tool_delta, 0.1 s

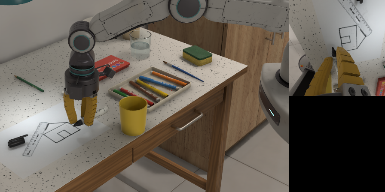R -161 728 1079, -6 100 0, -79 -4 62, 23. Camera 778, 1 52 86, 100 -1 0

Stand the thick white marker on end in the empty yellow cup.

R502501466490510506491
